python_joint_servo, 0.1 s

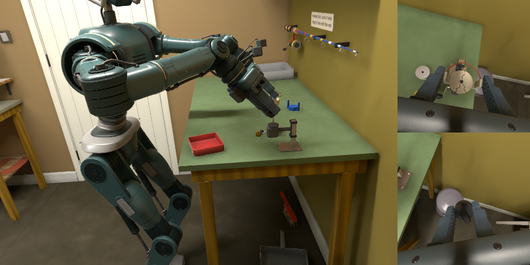R joints 89 61 -87 118 -126 71 -155, 537 -252 224, 67 -1 -75, 46 -79 42, 28. L joints 82 4 -81 88 -141 95 83, 555 -46 214, 67 6 -74, 10 -100 1, 61. Torso joints 413. Base. Camera 483 -991 503, -18 90 -41, 98 15 -10
right.servo_j([1.562, 1.064, -1.519, 2.059, -2.193, 1.241, -2.712])
right.gripper.move(0.028)
left.servo_j([1.427, 0.078, -1.406, 1.544, -2.463, 1.656, 1.453])
left.gripper.move(0.061)
torso.move(0.413)
base.move(0.000, 0.000, 0.000)

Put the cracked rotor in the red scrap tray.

right.servo_j([1.561, 1.063, -1.520, 2.059, -2.194, 1.241, -2.711])
right.gripper.move(0.022)
left.servo_j([1.475, 0.115, -1.407, 1.623, -2.397, 1.658, 1.439])
left.gripper.move(0.056)
